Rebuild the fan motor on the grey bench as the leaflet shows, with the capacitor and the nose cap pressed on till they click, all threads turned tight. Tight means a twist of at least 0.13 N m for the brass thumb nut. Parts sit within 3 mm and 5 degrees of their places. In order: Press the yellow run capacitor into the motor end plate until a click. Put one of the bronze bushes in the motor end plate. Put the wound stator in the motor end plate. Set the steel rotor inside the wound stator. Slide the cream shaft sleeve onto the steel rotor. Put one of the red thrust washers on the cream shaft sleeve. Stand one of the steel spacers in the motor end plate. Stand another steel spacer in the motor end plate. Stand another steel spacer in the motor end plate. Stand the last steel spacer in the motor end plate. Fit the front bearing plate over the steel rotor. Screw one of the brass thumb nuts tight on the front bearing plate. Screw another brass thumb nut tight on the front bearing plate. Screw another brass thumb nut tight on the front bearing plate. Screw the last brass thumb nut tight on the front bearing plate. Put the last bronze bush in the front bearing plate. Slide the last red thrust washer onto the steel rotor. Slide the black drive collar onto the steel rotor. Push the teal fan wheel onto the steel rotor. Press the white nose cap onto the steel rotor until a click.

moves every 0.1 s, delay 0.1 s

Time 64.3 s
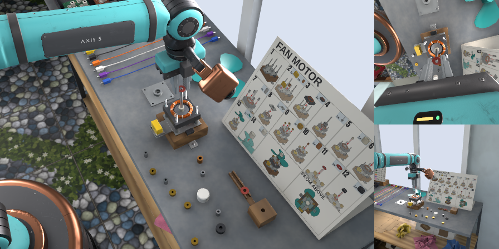C554 R493689414500600500587500549021

R499533499
R499537499
R499537499
R499529499
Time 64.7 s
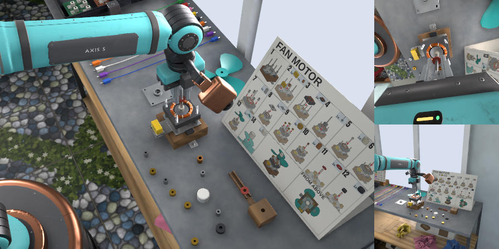C554 R493702414500600500587500549021

R499520500
R499510500
hold
hold
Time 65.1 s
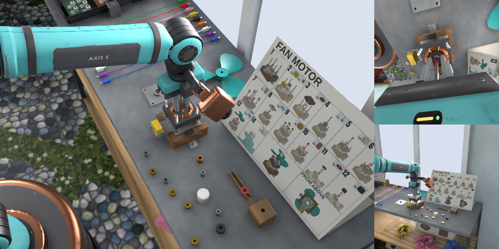C554 R493707414500600500587500549021

R499499499
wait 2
R499499499500500500510
R499499499500500500508
hold
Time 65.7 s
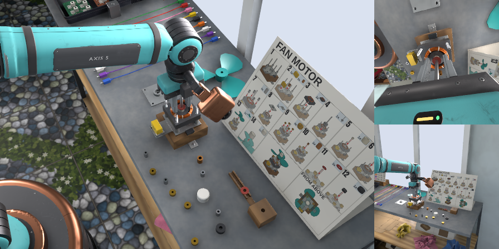C554 R493707414500600500587500549030

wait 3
R499496500
R499493500
R500482499
R500470498
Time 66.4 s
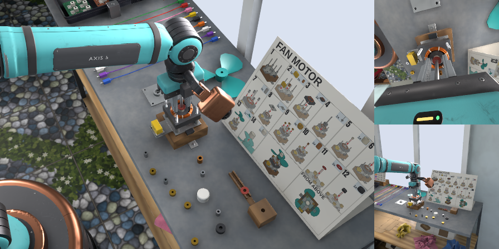C554 R493707414500600500587500549029

R501454497
R500443495
R502441493
R503447489
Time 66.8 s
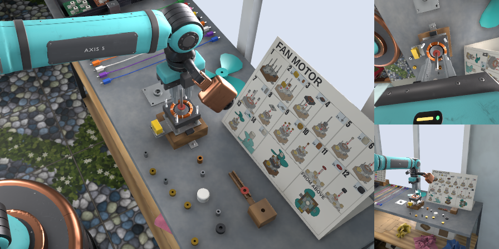C554 R494695414500600500587500549029

R506468482
R509492474500500500497
R512518466
R514536461
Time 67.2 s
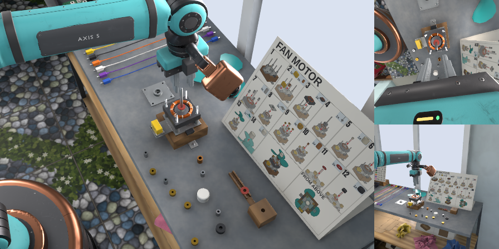C554 R495682409500600500587500549026

R515547458
R515551457
R515552457
R514553458
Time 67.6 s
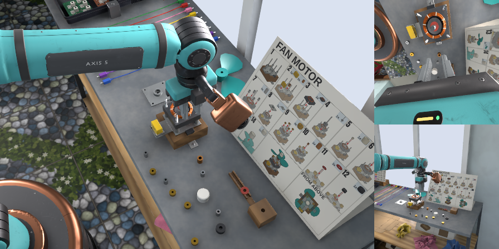C554 R500696396500600500587500549026

R513553459
R513552461
R511546466
R509538473
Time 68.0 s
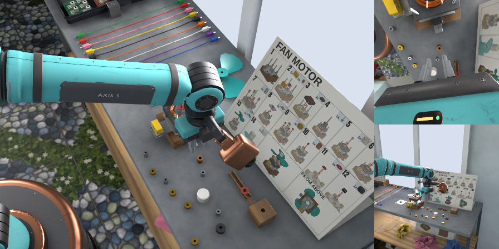C554 R506715381500600500587500549026

R505525483
R503514490
R501506496
hold
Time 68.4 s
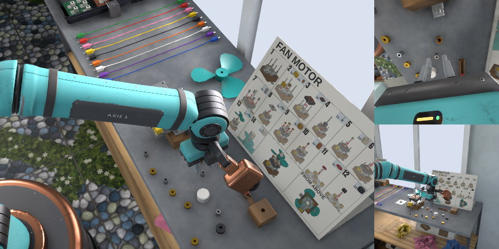C554 R508724375500600500587500549026

hold
R499499500
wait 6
R499501501
R499503501
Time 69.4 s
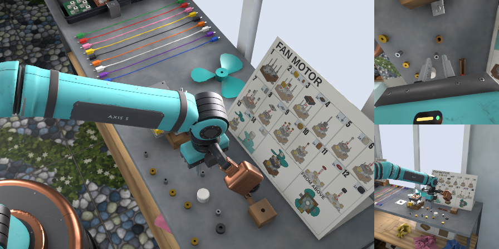C554 R508724375500600500587500549026

R499509500
R499513500
R499513500
R499509500
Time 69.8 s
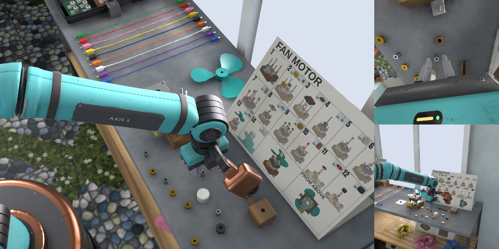C554 R508728375500600500587500549026

R499504500
hold
hold
R499499500500500500474
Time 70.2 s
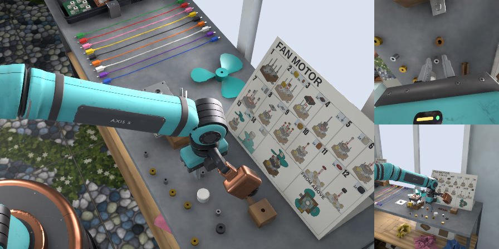C554 R508730375500600500587500549026

hold
hold
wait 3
R499497500
R499493501
